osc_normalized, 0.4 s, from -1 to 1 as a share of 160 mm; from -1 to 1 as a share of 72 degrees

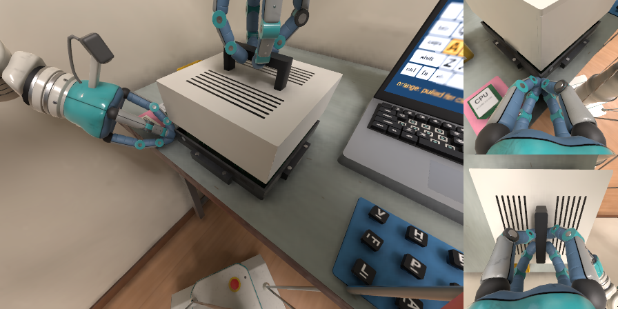R 346 -135 989, 0 1 -100, 27 96 1, 17, tips 0 -15 122, 16 0 122, 0 16 122, -15 0 121. L 386 -1 867, -23 -79 -57, -79 -19 58, 0, tips 0 5 123, 6 0 124, 0 -4 123, -5 0 124. Base. Head -21 50. Camera 148 -26 1065, 60 -23 -77, -36 -93 0

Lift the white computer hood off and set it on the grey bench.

[-0.001, -0.003, 0.066, 0.000, 0.000, 0.000, 0.97, 0.000, 0.000, 0.000, 0.000, 0.000, 0.000, 0.000, 0.000, 0.000, 0.000, 0.000, 0.000, 0.000, 0.000, 0.000, 0.000, 0.000, 0.000, 0.99, 0.000, 0.000, 0.000, 0.000, 0.000, 0.000, 0.000, 0.000, 0.000, 0.000, 0.000, 0.000, 0.000, 0.000, 0.000, 0.000, 0.000]
